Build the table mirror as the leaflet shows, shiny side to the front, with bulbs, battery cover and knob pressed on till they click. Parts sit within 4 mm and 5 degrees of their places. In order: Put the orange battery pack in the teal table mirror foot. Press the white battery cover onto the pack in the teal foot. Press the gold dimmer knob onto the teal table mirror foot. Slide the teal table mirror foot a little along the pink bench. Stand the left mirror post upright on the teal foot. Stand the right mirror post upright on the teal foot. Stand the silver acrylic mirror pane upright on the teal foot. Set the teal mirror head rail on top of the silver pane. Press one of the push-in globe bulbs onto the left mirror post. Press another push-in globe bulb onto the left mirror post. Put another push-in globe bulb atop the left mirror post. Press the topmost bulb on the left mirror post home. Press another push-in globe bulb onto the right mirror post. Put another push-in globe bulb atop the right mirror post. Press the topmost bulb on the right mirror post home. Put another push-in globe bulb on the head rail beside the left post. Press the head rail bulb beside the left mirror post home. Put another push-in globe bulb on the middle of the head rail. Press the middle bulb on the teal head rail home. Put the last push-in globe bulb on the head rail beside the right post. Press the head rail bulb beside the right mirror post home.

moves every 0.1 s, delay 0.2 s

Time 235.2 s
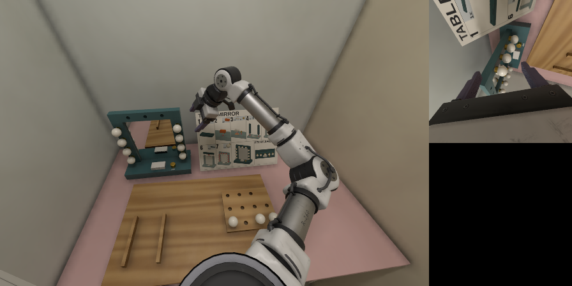C542 R478590388447582522527541413087e565584316 E515542

R488489510483505503500
R487491508483505503500
R487494506484504503500
R489498504488503502500
R492501503491502501500
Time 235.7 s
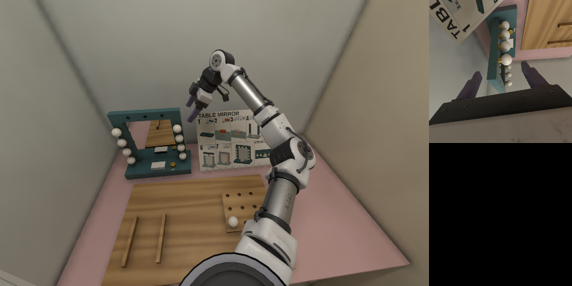C542 R471585393444583500517511402087e552577326 E515542

R495503501495502500500e494495504
R497503501
hold
hold
hold
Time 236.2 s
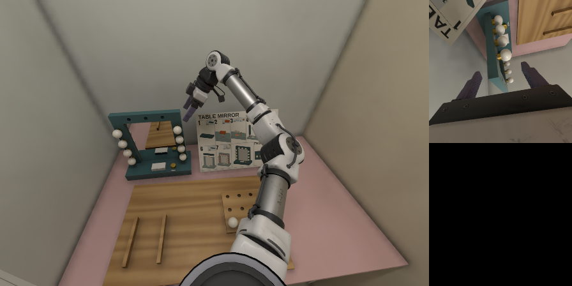C542 R468587394443582492513500401087e546576329 E515542

hold
hold
R498507500
R495514500499500499500
R491519499
R486520499
